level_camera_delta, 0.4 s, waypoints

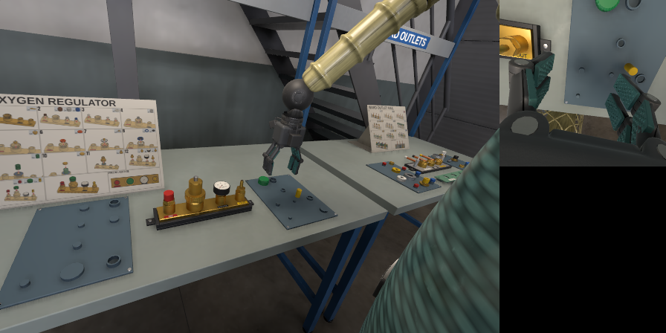R 146 319 653, -1 100 -1, 95 1 32, 80. Camera 1334, 6 45 89, 99 -14 0

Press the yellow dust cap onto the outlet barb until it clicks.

R594544545501501499500
